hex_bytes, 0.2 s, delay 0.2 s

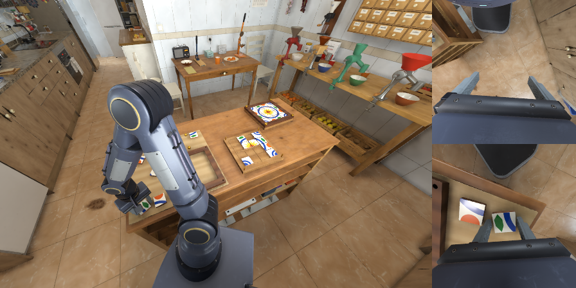R -317 641 229, 0 100 0, -65 0 -76, 56. L -461 343 -175, 0 100 0, -20 0 -98, 110. Base. Head -79 47. Camera 667, 0 73 68, 100 0 0

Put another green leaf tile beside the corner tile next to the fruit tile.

800800800800800800A59800800800800800800000800800800800800
